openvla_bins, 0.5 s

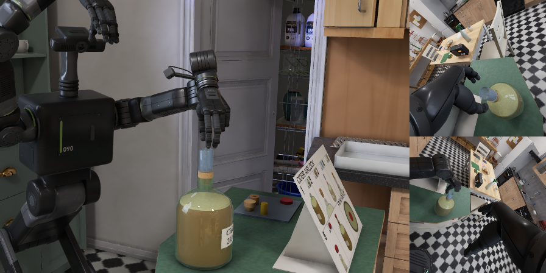R -279 -269 1334, -2 98 21, 68 17 -71, 96, tips 15 -12 123, 21 106 124, 4 106 125, -13 107 122, -28 104 102. L 6 8 1304, -3 98 22, -28 -22 93, 64, tips 15 -7 125, 24 -86 125, 6 -86 125, -10 -40 66, -21 -39 59. Base. Camera 627, 2 -98 -21

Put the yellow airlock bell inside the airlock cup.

128 128 128 128 128 128 255 128 128 128 128 128 128 128 128 128 128 128 128 128 128 128 128 128 128 128 128 128 188 128 144 127 121 113 127 128 163 91 128 128 128 128 128 128 128 128 128
